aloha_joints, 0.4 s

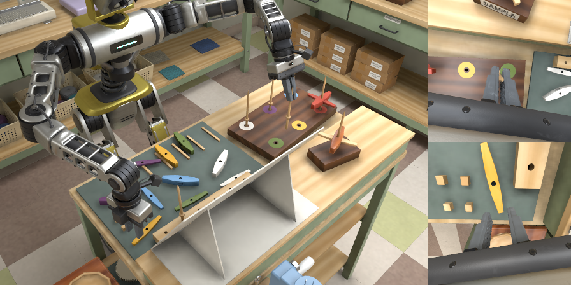R joints 87 33 -93 55 -89 85 -86, 583 -284 63, 0 0 -100, 96 29 0, 27. L joints 113 59 -105 92 -91 73 31, 548 324 205, 41 -2 -91, -5 -100 0, 5. Torso joints 378. Base. Camera 1229 -530 964, -58 46 -67, 62 78 0
[1.965, 1.026, -1.837, 1.613, -1.580, 1.270, 0.542, 0.05, 1.522, 0.584, -1.630, 0.957, -1.557, 1.478, -1.495, 0.24, 0.378, 0.000, 0.000, 0.000]

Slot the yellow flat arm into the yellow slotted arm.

[1.951, 1.170, -1.848, 1.569, -1.605, 1.268, 0.439, 0.00, 1.521, 0.583, -1.630, 0.955, -1.557, 1.478, -1.496, 0.24, 0.378, 0.000, 0.000, 0.000]
